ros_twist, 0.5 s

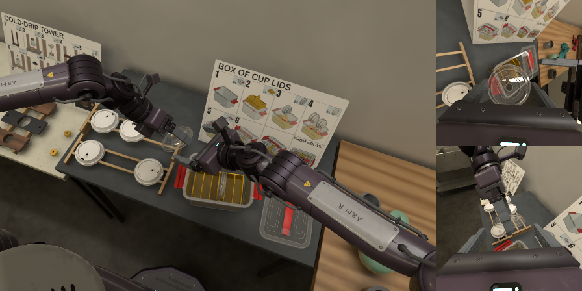R 480 41 277, 23 79 -57, 96 -27 0, 104. L 496 100 240, 13 -61 -78, -23 -79 58, 93. Base. Camera 150 -119 944, 46 13 -88, 37 -93 6

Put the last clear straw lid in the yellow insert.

right_twist: {linear: {x: 0.015, y: 0.051, z: -0.034}, angular: {x: -0.01, y: 0.01, z: 0.00}}
right_gripper: {position: 0.104}
left_twist: {linear: {x: 0.000, y: 0.000, z: 0.000}, angular: {x: 0.00, y: 0.00, z: 0.00}}
left_gripper: {position: 0.091}
cmd_vel: {linear: {x: 0.000, y: 0.000}, angular: {z: 0.000}}
